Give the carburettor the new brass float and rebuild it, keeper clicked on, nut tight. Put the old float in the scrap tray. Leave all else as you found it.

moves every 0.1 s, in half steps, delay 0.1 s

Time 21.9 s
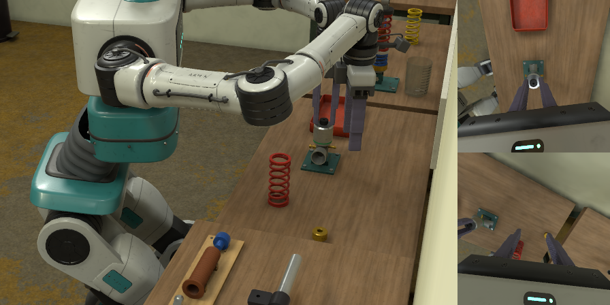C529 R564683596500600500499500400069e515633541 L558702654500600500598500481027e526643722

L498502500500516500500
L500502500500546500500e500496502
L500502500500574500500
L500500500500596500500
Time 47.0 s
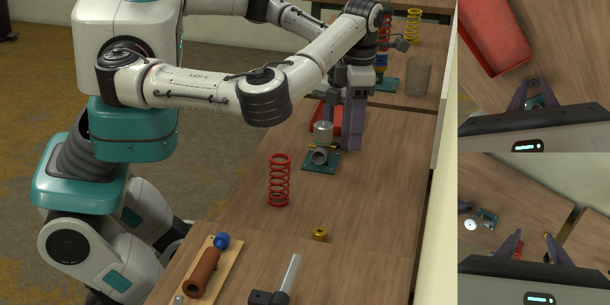C529 R564683596500600500499500400069e515634541 L569729674500600500581500442034e521655732

R500500500500500500496 L499438508500500500514
R499502508 L498426518500502500500
R497502522 L490430527500506502500
R494506546 L489444533500516502500
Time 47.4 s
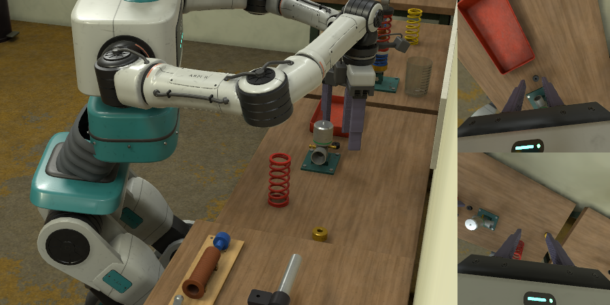C529 R564684597500600500499500400065e516634541 L568716677501600500580499441048e521650734

R492510574 L491462533500528500500
R490512591 L491472537500534500500e486478528
R488512601 L488472543500534500500e481480534
R488512605 L485472548502536500500
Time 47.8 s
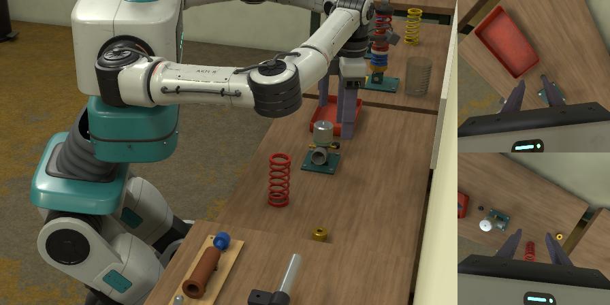C529 R562686614500600500499500400065e521634551 L566707685500600499566499425048e518645741

R487514607 L485472554502536500500
R488516605 L484472558500536502500
R488516605 L482472558500536502500
R491524598 L484472558500536500500
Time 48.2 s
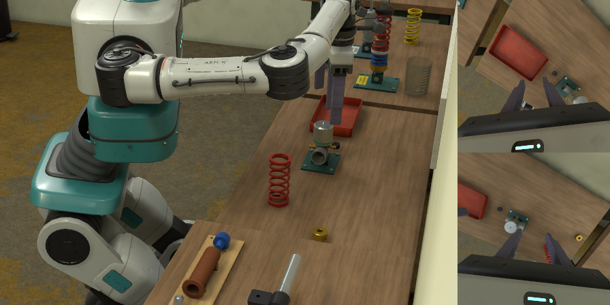C529 R560688634500600499499499400065e526634569 L563701695500600500546500411048e512643750

R490534587 L484472556500534500500
R494538562 L485474554502534500500
R498534532 L485476550502532500500
R499522510 L489480539500524502500
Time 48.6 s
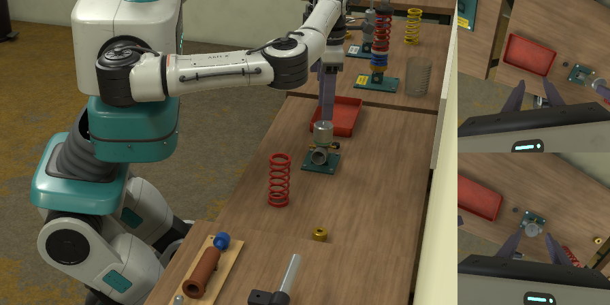C529 R558696654500600499499499400065e527637585 L559695709501600500518500402048e505641758

L493486525500516502500
L496494514502508500500
hold
L500500502500500500500
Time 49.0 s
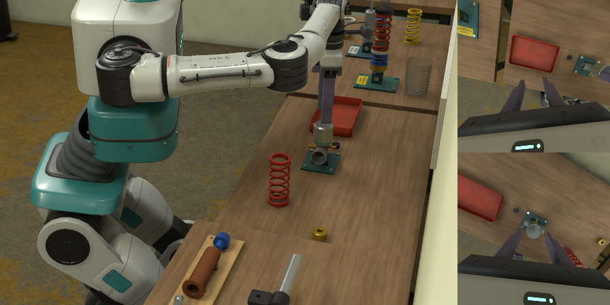C529 R558698654500600500499500400065e527638586 L558692714500600500507500400048e501640761

L500500500
hold
R500506500
R500518500
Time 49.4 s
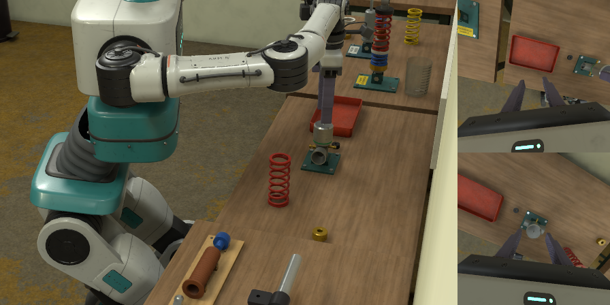C529 R558698654500600500499500400065e527638586 L558692714500600500507500400048e501640761

R500530498
R500540498
R500540500
R500532500
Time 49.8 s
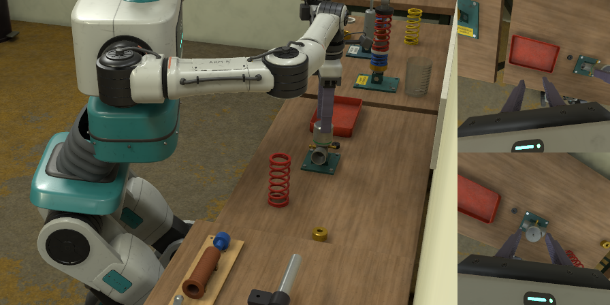C529 R558705654500600500500500400065e528641585 L558692714500600500507500400048e501640761

R500520500
hold
hold
R500500500500500500477
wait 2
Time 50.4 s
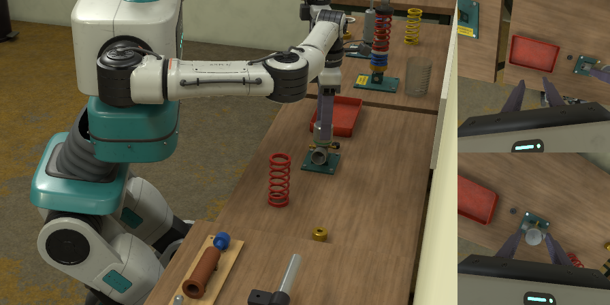C529 R558709654500600500499500400065e528643585 L558692714500600500507500400048e501640761

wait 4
R500500500500500500495
hold
hold
R500488500
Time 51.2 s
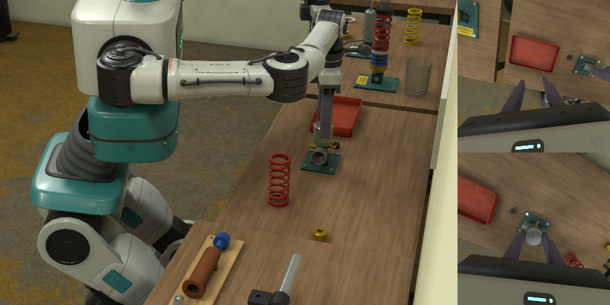C529 R558709654500600500499500400046e528644585 L558692714500600500507500400048e501640761

R500474500
R500456500
R500442500
R496438497
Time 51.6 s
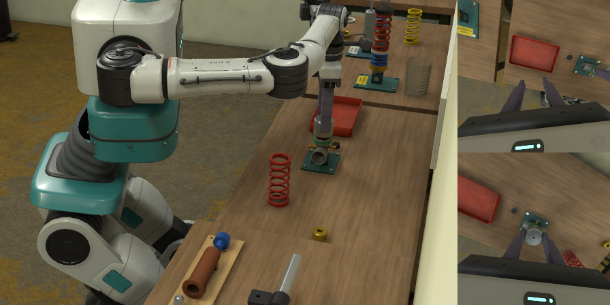C529 R558705654500600500499500400046e528641585 L558692714500600500507500400048e501640761

R487446494
R462478483
R437512471
R424534465
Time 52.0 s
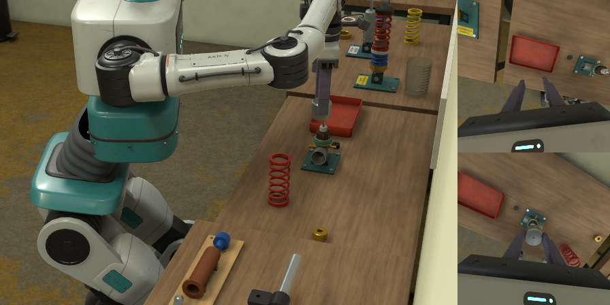C529 R556693653500600500499500400046e527636582 L558692714500600500507500400048e501640761

R422546465
R431564471
R448580479
R471588488
